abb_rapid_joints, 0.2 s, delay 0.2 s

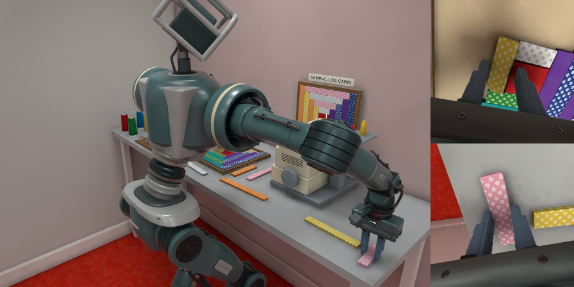R joints 65 108 -98 113 85 -58 0, 234 -525 16, 1 0 -100, -9 100 0, 23. L joints 87 63 -108 118 -105 70 58, 394 266 38, 7 -1 -100, -1 -100 1, 34. Torso joints 319. Base. Camera -513 -828 610, 57 73 -36, 78 -63 -3
T_ROB_R: MoveAbsJ [64.8,108.1,-97.5,112.7,84.8,-57.6,0.4], vmax, fine, tool0;
T_ROB_R: g_MoveTo 23.4;
T_ROB_L: MoveAbsJ [87.3,62.7,-108.5,117.9,-104.5,69.8,57.7], vmax, fine, tool0;
T_ROB_L: g_MoveTo 34.4;
Set_torso [318.9];
Set_base [0.0,0.0,0.0];

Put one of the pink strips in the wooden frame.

T_ROB_R: MoveAbsJ [65.3,110.3,-94.6,114.9,85.9,-60.9,0.3], vmax, fine, tool0;
T_ROB_R: g_MoveTo 0.0;
T_ROB_L: MoveAbsJ [89.1,62.3,-107.2,119.4,-102.3,72.4,56.0], vmax, fine, tool0;
Set_base [0.1,0.0,0.0];
